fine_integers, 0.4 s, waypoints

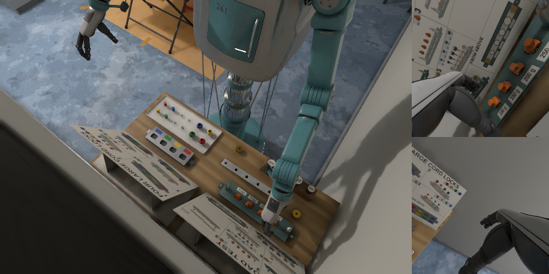R 397 -368 341, 0 0 -100, 99 -17 0, 96, tips 15 -12 123, 21 106 124, 4 106 125. L 454 453 68, -12 40 -91, -99 1 13, 93, tips 15 10 124, 22 -103 125, 4 -94 126. Base. Camera 717 363 974, -36 -30 -88, -61 79 -1
39710,-36801,34103,24026,20228,22,9600,1503,-1201,12308,2120,10562,12425,405,10631,12533,45413,45258,6818,-20083,20795,5578,9323,1519,959,12381,2220,-10328,12507,352,-9399,12587,0,0,0

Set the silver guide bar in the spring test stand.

39660,-36835,34119,23941,20315,-10,9600,1500,-1199,12308,2123,10560,12426,403,10630,12534,45254,45136,6818,-20101,20788,5450,9600,1557,866,12375,2360,-10313,12477,637,-10373,12529,-60,31,2
